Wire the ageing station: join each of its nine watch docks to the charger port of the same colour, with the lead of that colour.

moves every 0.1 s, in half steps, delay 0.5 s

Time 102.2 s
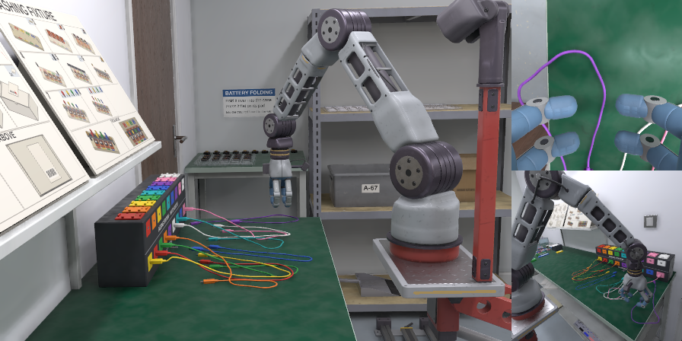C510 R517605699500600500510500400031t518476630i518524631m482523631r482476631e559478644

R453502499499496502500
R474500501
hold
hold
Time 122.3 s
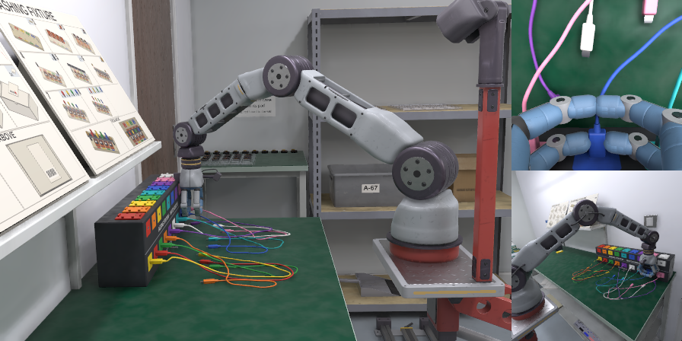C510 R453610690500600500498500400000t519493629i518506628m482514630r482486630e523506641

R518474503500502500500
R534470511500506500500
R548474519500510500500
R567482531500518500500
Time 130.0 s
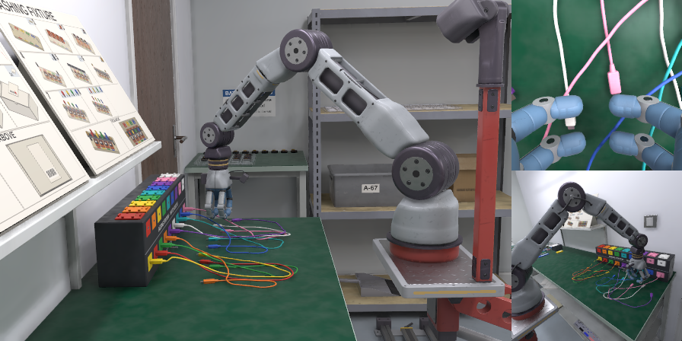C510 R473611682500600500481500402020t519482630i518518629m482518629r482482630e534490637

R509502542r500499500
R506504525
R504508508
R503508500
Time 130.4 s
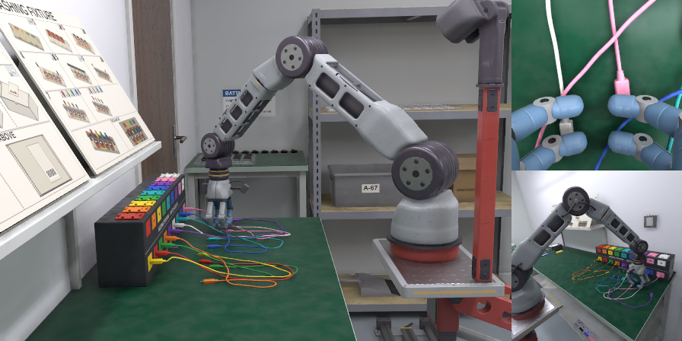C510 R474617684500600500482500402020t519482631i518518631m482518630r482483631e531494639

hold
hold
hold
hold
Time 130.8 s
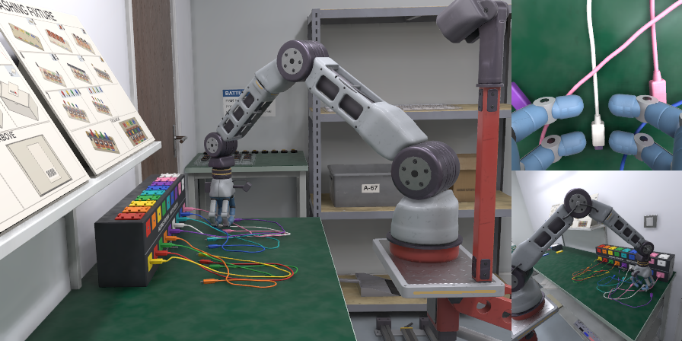C510 R475618690500600500482500402020t519482631i518518631m482518631r482482631e532497643

R507500498500498500500r500499500
R511500496
R507504498500500497500
R503508500499500494500
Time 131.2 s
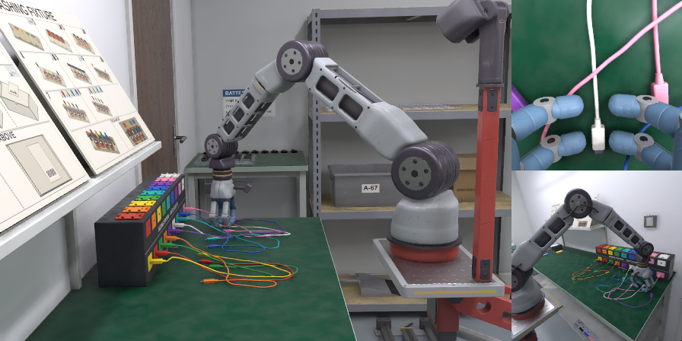C510 R476619690500600500482500402020t519482631i518518631m482518631r482482631e532497644

R500508500
R500508500t500502500i500498500m500498500r500501500
R500508500t500505500i500495500m500495500r500505500
R500510500
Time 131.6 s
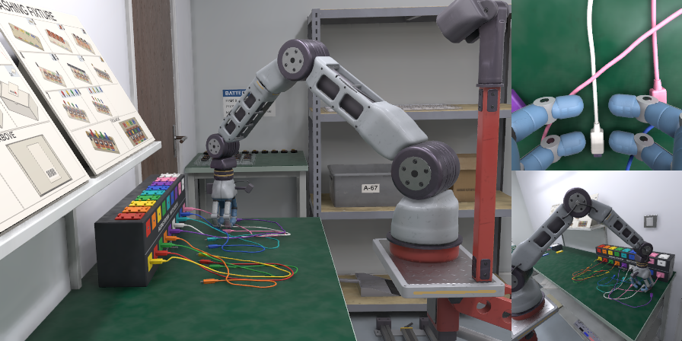C510 R477619690500600500483500402020t519482631i518518631m482518631r482481631e533496643

Rt500504500i500495500
Rt500503500i500495500m500496501r500504501
Rt500503500i500495500m500496501r500504501
Rt500503500i500495500m500495500r500505500
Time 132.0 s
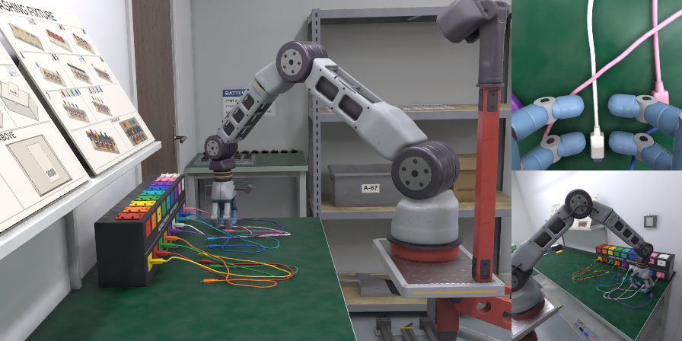C510 R477620690502600500483500401018t519483631i518517631m482518630r482482630e532497644

Rt500504500i500495500m500495500r500505500
Rt500504500i500495500m500500501r500500501
Rt500504500i500495500r500499500
Rt500504500i500495500
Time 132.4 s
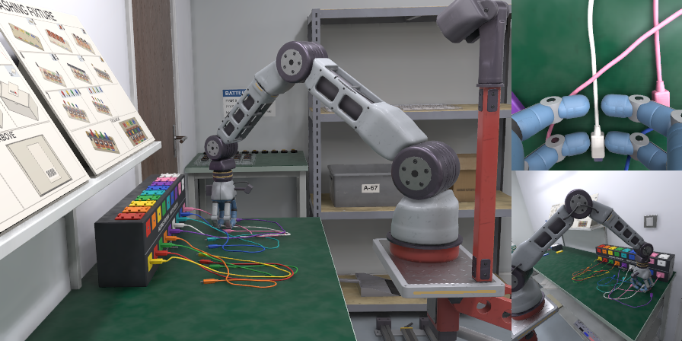C510 R477620690502600500483500401008t519487631i518511631m482514630r482486630e532497644

Ri500494499
R501510498t500500499i500499499m500499500
Rt500507495i500488492m500489494r500511494
Rt500514490i500479484m500479487r500521487
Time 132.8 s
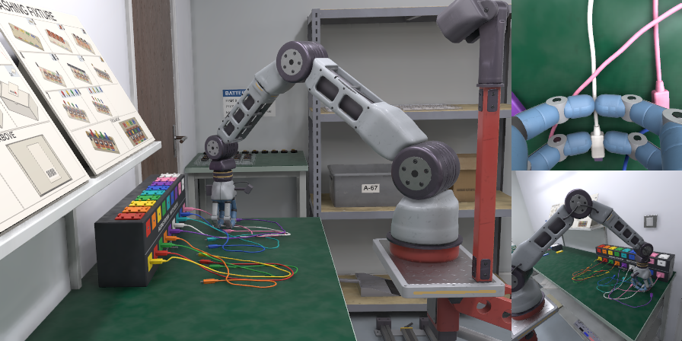C510 R477620690502600500483500401000t519491631i518506631m482513631r482487630e532497644

Rt500519486i500473477m500474481r500527481
Rt500518486r500526481
hold
hold
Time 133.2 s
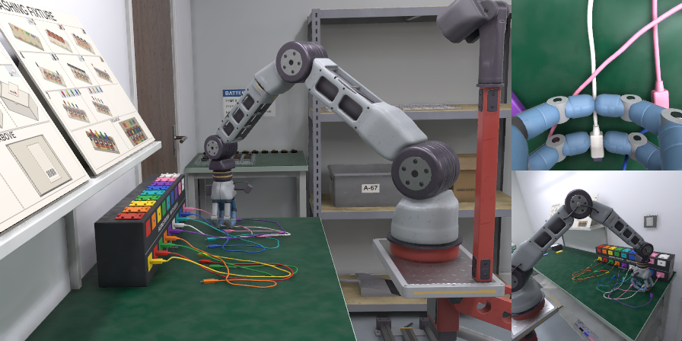C510 R477620690503600500483500401000t519491631i518506631m482513630r482486630e532497644

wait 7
R502490501
R502472501
R500450500500498500500
R499436502500494500500
R492424511500492503500
R482420524500490503500
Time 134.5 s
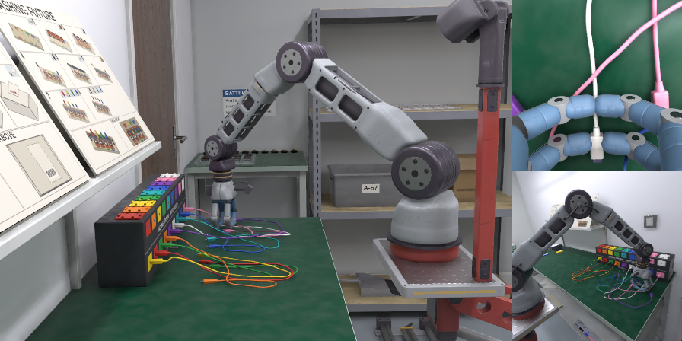C510 R477620690503600500483500402000t519493630i518505630m482511629r482488629e532497644

R469426537500490503500
R461438548500490503500
R458452549500490500500
R460464543500492500500
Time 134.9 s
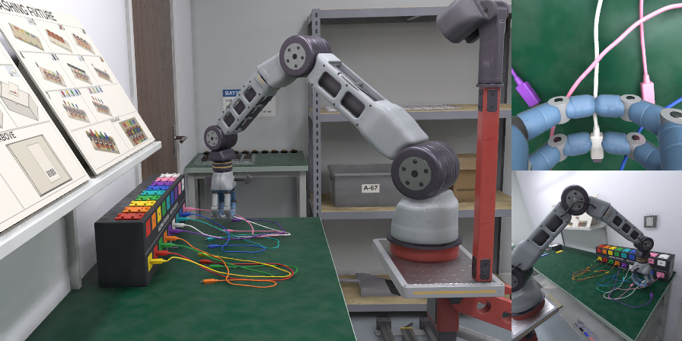C510 R477611690503600500485500401000t519493630i518505630m482511629r482488629e535493641

R464478531
R468488519502498501500
R480496507
R493498502
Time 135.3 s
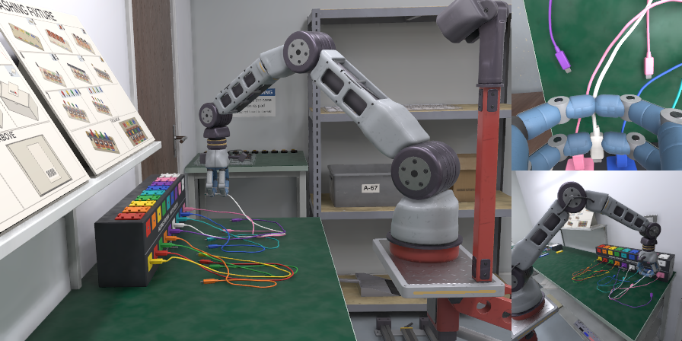C510 R471595698500600500492500400000t519493630i518505630m482511629r482488629e536492642

hold
R500502500
hold
hold
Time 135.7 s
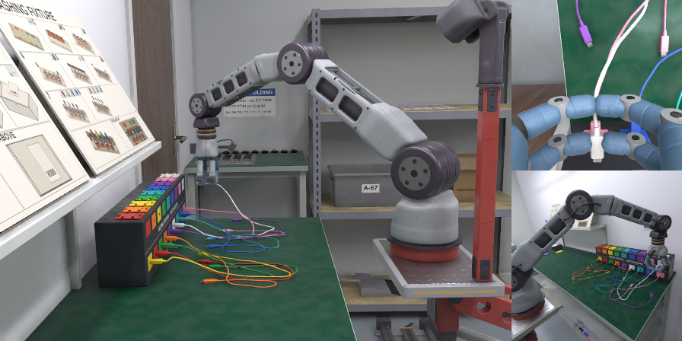C510 R464589705501600500496500400000t519493630i518505630m482511629r482488630e532499646

hold
hold
hold
hold
hold
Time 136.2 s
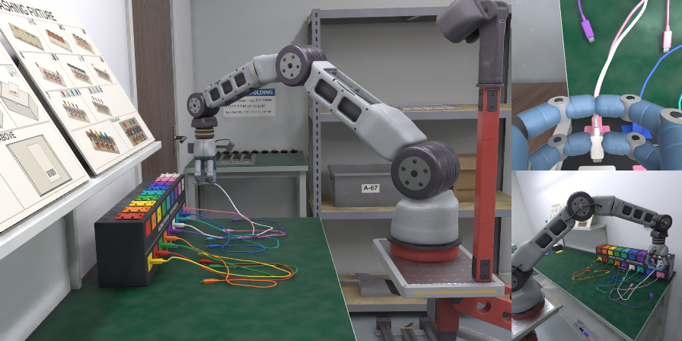C510 R463589705500600501496501400000t519493630i518505630m482511629r482488630e531499646

hold
R486498502
R473494502497500500500
R470500503
R476502502
R480508500
R482508501
R486504502
R489498502
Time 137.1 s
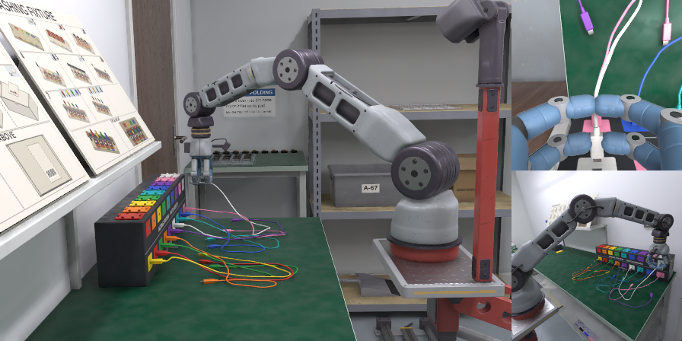C510 R459589705500600500496500400000t519493630i518505630m482511629r482488630e530502646

R487496500502500501500m500474481
R484498501
R483498499
R481500498
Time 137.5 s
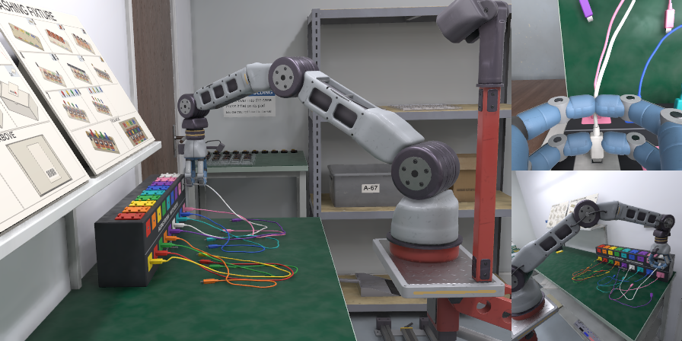C510 R455590706500600499496499400000t519493630i518505630m482511629r482488630e527507647

R486500499
hold
hold
R493500500t500515488i500476480m500476483r500523483
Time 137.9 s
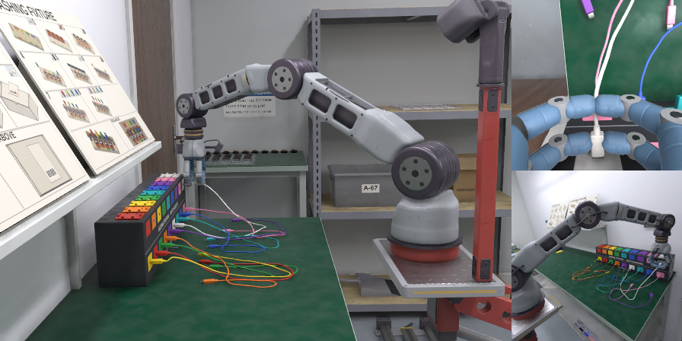C510 R454590706500600500496500400000t519493630i518505630m482512630r482488630e526508648

R498500499t500504494i500491491m500488492r500511492
Rt500490500i500510498m500504499r500496499
R498500499t500486502i500517500m500510501r500490501
Rt499486503i500519503m500512502r500489502
R503496500t500493501i500511502
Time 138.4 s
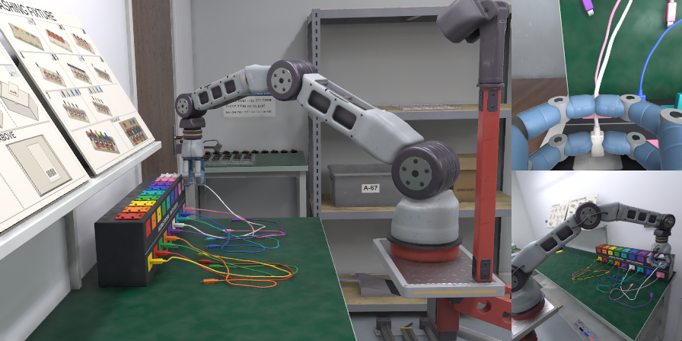C510 R453590706500600500496500400000t519493630i518505630m482512630r482488630e525509648

R510486497t500498499i500503500m500503500r500497500
R520474493
R535478477r500501500
R550490460
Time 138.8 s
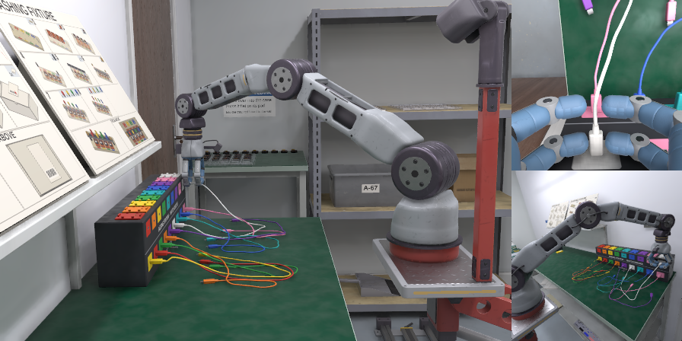C510 R453590706500600500496500400018t519482631i518516629m482517630r482482630e526508647

R561508443500498500500
R566524432
R570532425498496499500
R570534425
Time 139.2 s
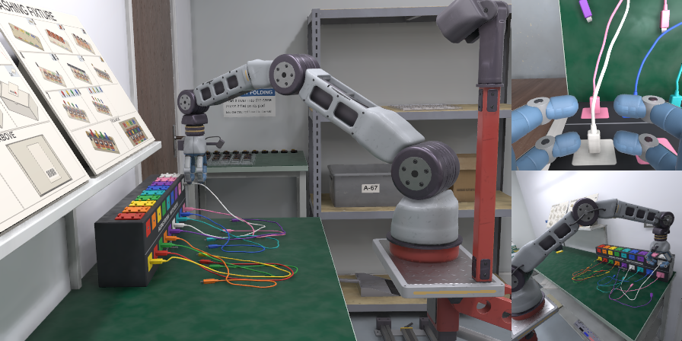C510 R456586704500600500496500400029t519477630i518522630m482522630r482477630e527505646

R565536431501496498500
R556536442
R537538461
R521538479
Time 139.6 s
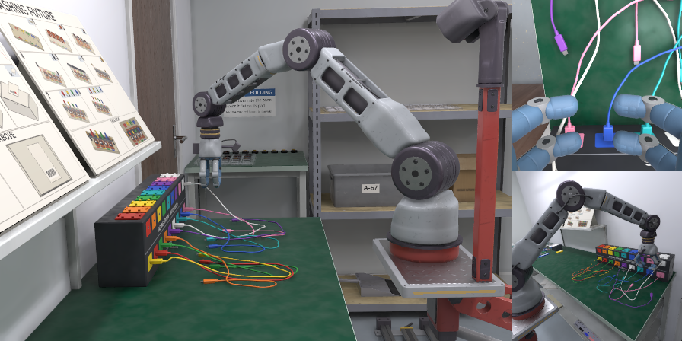C510 R469589691500600500497500400029t519477630i518522630m482522630r482478631e536490639

R508526489
hold
R500502500
hold
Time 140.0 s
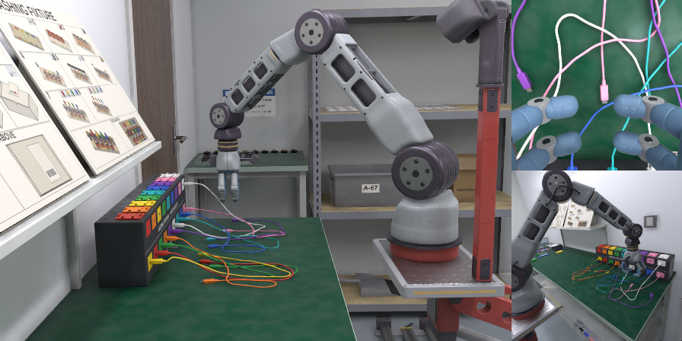C510 R482597678500600501500501400029t519477630i518522630m482522630r482478631e543480631

R500504500500498500500t500502500i500499500m500499500r500502500
R504518501i500498500m500498500r500503499
R506538502500498500500t500505498i500493498m500493497r500507497
R506554502500496500500t499500500i500499500m500499500r500501500
R503560502500496500500t500503499i500496499m500495499r500505499
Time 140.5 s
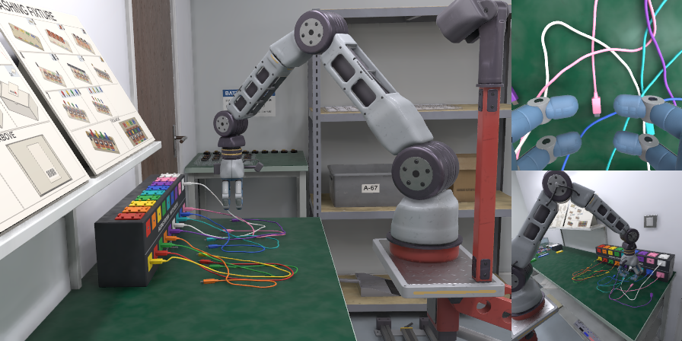C510 R484601676500600500500500400029t519477630i518522630m482522630r482478631e543480631

R502554501t500499502i500502502m500502502r500497502
R500544500t500499501r500497501
R501532498500500497500i500503501
R500524500501500496500t500502500i500498500m500498500r500502500
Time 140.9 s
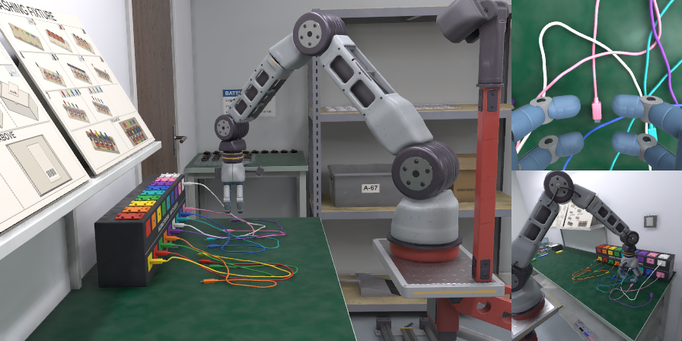C510 R484605676500600500501500400023t519480630i518519630m482520630r482481629e542481632

R500516500t500506500i500495500m500495500r500505500
R500510500m500495500
R500508500498500499500t500504500i500495500m500495500r500505500
Rt500503500i500495500m500495500r500504500
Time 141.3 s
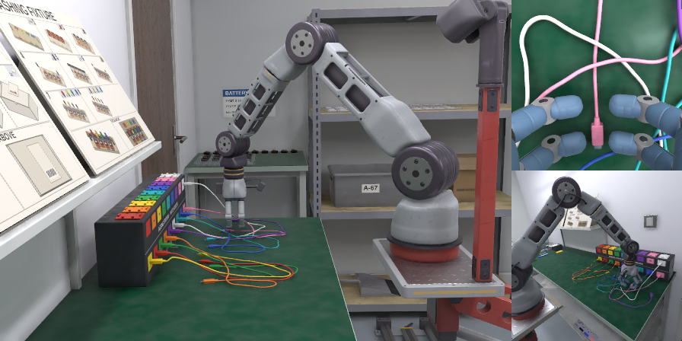C510 R485617676500600500503500400022t518481631i518519631m482519630r482481630e537487636

Ri500495500r500504501
R500508500t500503500i500495500m500496501r500504501
Rt500503500i500495500m500496501r500504501
Rt500504500i500495500m500501500r500499500
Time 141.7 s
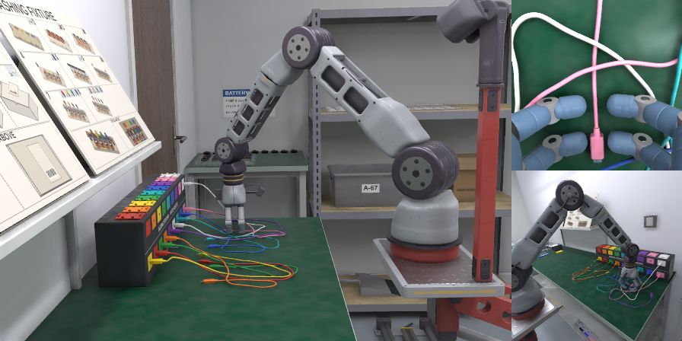C510 R485620676502600501503501400015t518485631i518516631m482517630r482484630e535489636

R501510498t500504500i500495500m500501500r500499500
Rt500504500i500495500
Ri500495500
Rt500504500
